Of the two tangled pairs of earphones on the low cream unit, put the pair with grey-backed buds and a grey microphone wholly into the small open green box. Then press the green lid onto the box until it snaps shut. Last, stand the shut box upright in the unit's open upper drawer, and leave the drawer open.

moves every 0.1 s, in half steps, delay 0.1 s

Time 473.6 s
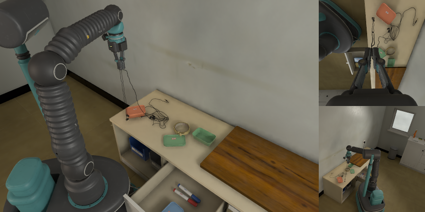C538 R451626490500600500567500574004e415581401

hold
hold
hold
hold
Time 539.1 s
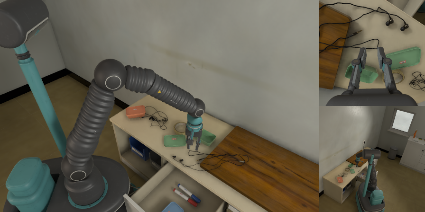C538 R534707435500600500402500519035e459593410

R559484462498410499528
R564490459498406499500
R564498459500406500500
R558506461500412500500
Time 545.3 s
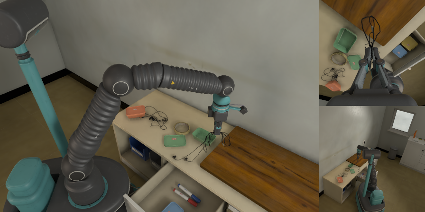C538 R556675430501600500495500400002e465597407

R479402521
R477402523
R478404526
R487416530
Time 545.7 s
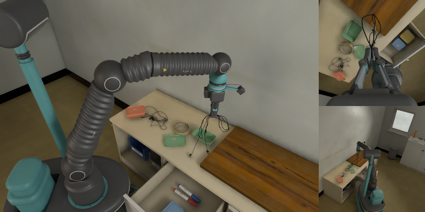C538 R551654434501600500495500400002e459593407

R496432538
R503450542
R507464546
R512476550
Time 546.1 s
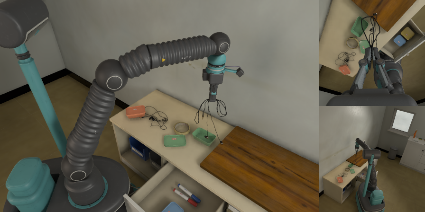C538 R551641442500600500495500400002e459594410

R515480549
R517482551
R518484549
R516486548
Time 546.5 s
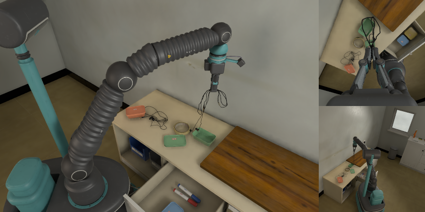C538 R554636453500600500495500400002e466599416

R514488541
R508492526
R503498510
hold
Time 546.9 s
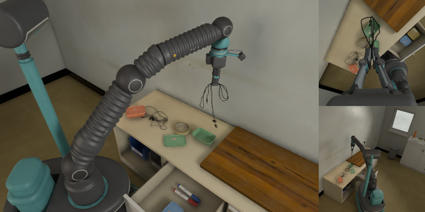C538 R556634460500600500495500400002e472605422

hold
hold
hold
hold
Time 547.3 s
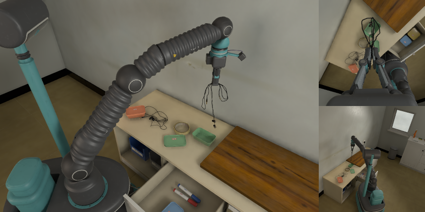C538 R556634460500600500495500400002e472605422

hold
hold
hold
hold
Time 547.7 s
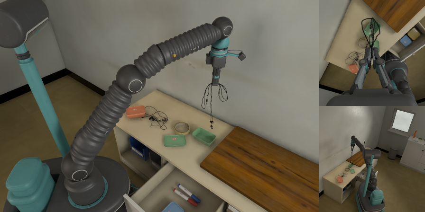C538 R556634460500600500495500400002e472605422

hold
hold
hold
hold
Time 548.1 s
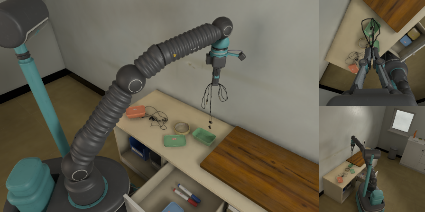C538 R556634460500600500495500400002e472605422

hold
hold
hold
hold
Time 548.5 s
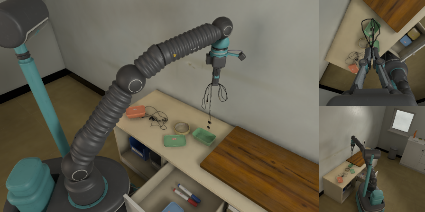C538 R556634460500600500495500400002e472605422

hold
hold
hold
hold
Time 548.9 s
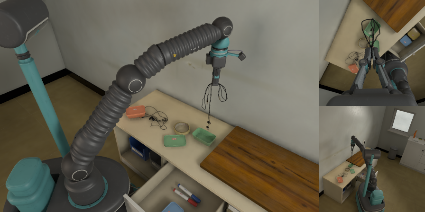C538 R556634460500600500495500400002e472605422

hold
hold
hold
hold
hold
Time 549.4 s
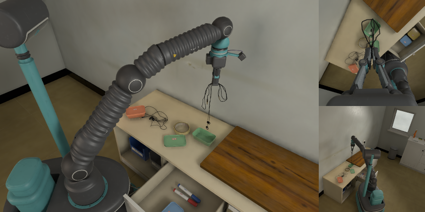C538 R556634460500600500495500400002e472605422

hold
hold
R501516496500498500500
R503536492500494500500
R503544490500492500500
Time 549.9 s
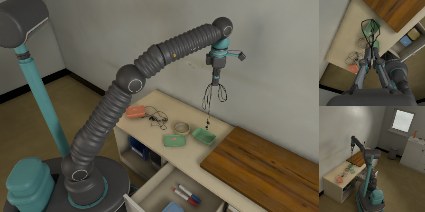C538 R556635460500600500496500400002e472604421

R500544490500494500500
R500544490500494500500
R500544490500494500500
R502542491500494500500
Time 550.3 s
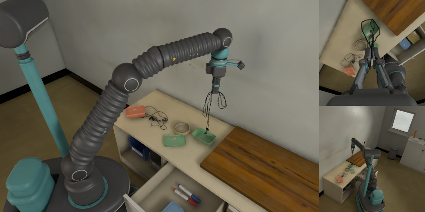C538 R557645458500600500501500400002e469602419

R503540492500496500500
R502538494
R501536496
R500534497
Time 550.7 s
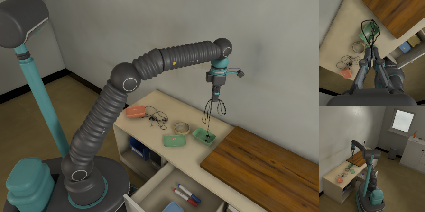C538 R557654456500600500504500400002e469601418

R498534499
R494530501500508500500
R489526504500518500500
R484526508500528500500
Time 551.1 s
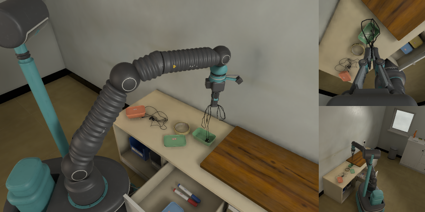C538 R557661456500600500502500400002e468601418

R477530513500534500500
R476534515500538500500
R476534515500538500500
R476534515500538500500
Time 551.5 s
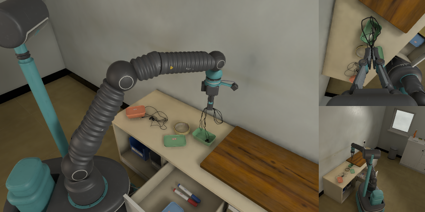C538 R553667458500600500478500402002e465599419

R477532513500538500500
R483526509500538500500
R489518504500538500500
R495512504500538500500
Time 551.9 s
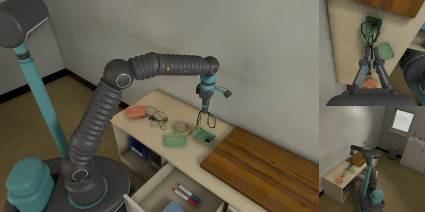C538 R548674461500600500452500412002e463598419

R496512502500538500500
R497512500500538500500
R497510500500538500500
R499510502500538500500
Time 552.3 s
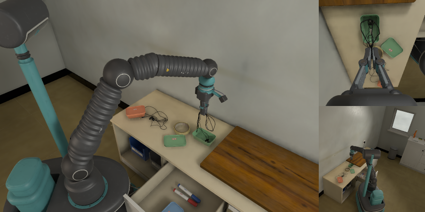C538 R547677461500600500430500429002e463598420

R499510502500538500500
R497512500500536500500
R497510500500536500500
R497510500500538500500
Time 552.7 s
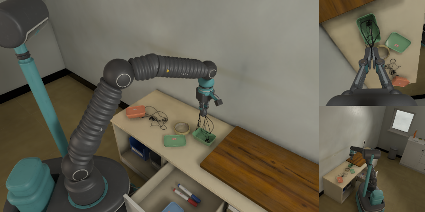C538 R547679462500600500413500451002e463598420

R500510500500536500500
R500508500500528500500
R497506500500520500500
R497502500500512500500
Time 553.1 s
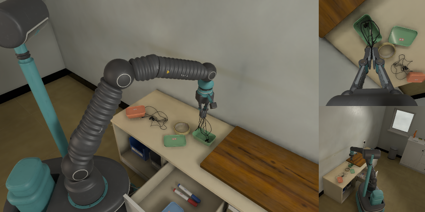C538 R547681462500600500404500474002e463598420

hold
hold
hold
hold
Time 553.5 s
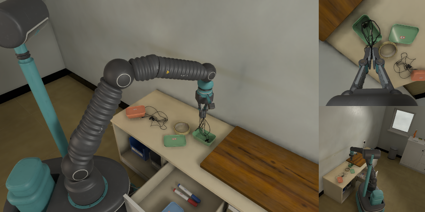C538 R546681462500600500402500479002e463598420

hold
hold
hold
hold
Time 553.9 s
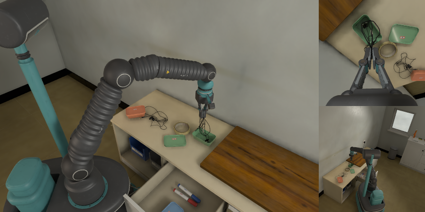C538 R546681462500600500402500479002e463598420

hold
hold
hold
hold
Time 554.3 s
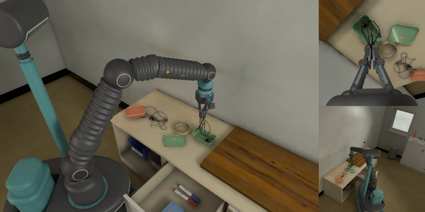C538 R546681462500600500402500479002e463598420

hold
R509496492500502500500
R518494483500506500500
R521494479500508500500
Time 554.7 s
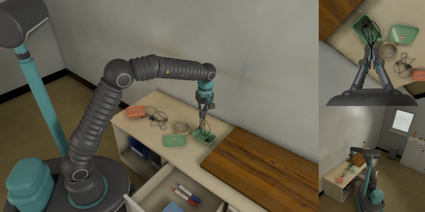C538 R547681461500600500402500479002e463598420

R517494481501510498500
R510498487501516498500
R505502494500524500500
R500506497499530502500
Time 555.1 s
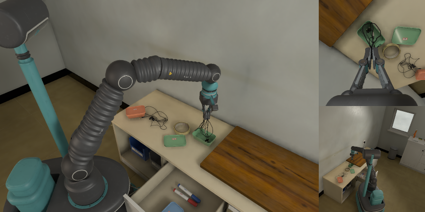C538 R550680458500600500401500487002e465599418

R500506497500534500500
R498508499500536500500
R497510500500538500500
R497512500500538500500
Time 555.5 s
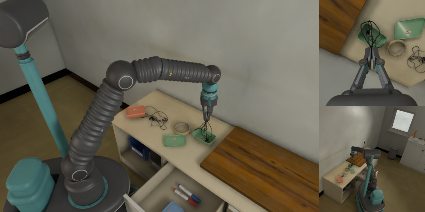C538 R550682457500600500401500511002e465599418

R498510499500536500500
R498508499500536500500
R498506499500538500500
R498504499500538500500
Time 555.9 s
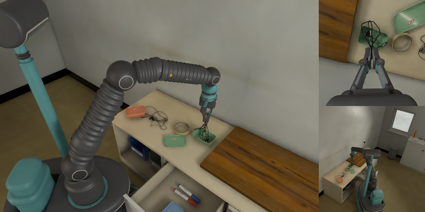C538 R550684457500600500407500537002e466599419

R500504500500536500500
R500504500500536500500
R500504500500538500500
R500504500500538500500
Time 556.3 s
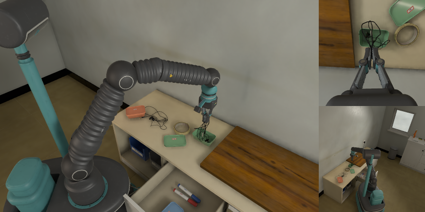C538 R550685457500600500421500561002e466599419

R500504500500536500500
R500504500500536500500
R500504500500538500500
R502504501500538500500
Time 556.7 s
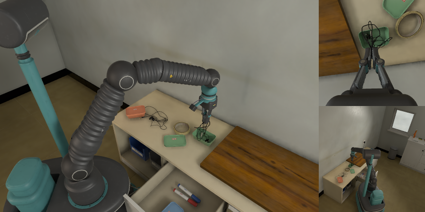C538 R550686457500600500440500580002e466599419

R503504500500536500500
R503504500500536500500
R501504498500536500500
R502504501500538500500
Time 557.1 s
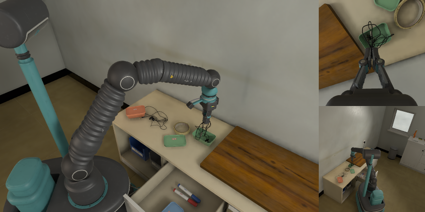C538 R550687457500600500464500593002e467600419

R502506501500538500500
R504506501500536500500
R504504501501536498500
R504504501501538498500
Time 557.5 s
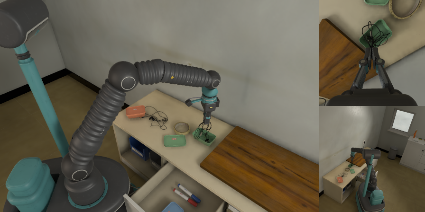C538 R551688457500600500491500600002e467601419

R503504500500538500500
R503506500500536500500
R504504501500536500500
R504504501500538500500
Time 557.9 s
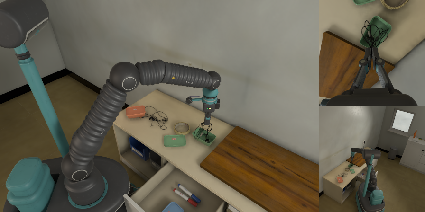C538 R552689457500600500518500598002e468601419

R504504501500538500500
R503504500500536500500
R503506500500536500500
R504512501500536500500
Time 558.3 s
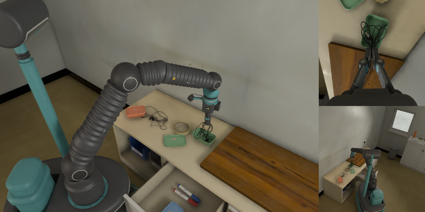C538 R553690458500600500544500590002e469602420

R504516501500534500500
R503518500500528500500
R501514498500520500500
R501508498500510500500
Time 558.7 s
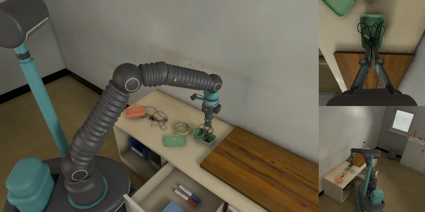C538 R553693458500600500564500577002e470603420

hold
hold
hold
hold
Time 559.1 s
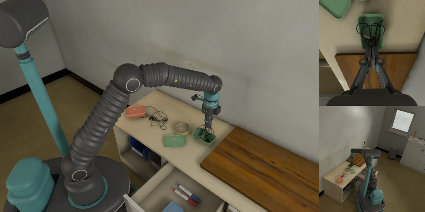C538 R554694457500600500567500574002e471603420

R500500500500510500500
R500500500500520500500
R502500501500526500500
R502500501500532500500
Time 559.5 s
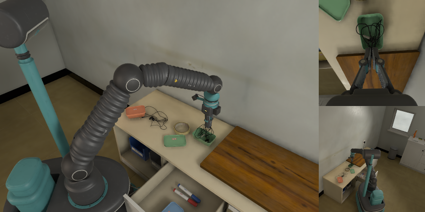C538 R554694457500600500572500569002e471603420

R502500501500536500500
R500500503500536500500
R502500504500536500500
R503500502500536500500
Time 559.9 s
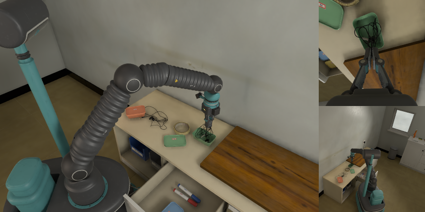C538 R554694458500600500587500549002e471603421

R502500501501536498500
R502500501501536498500
R502502501500534500500
R502504501500534500500
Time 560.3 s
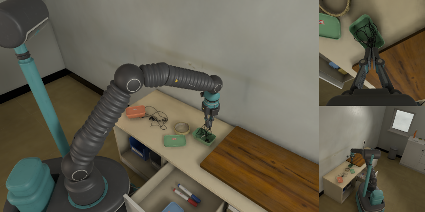C538 R554694458500600500597500525002e471604421

R499508502500536500500
R496514502500536500500
R496518502500534500500
R499516502500532500500
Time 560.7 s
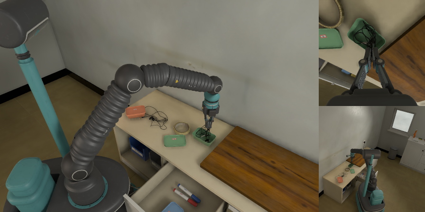C538 R554696459500600500600500499002e472604421

R499512502500526500500
R497510500500520500500
hold
R500500500500504500500
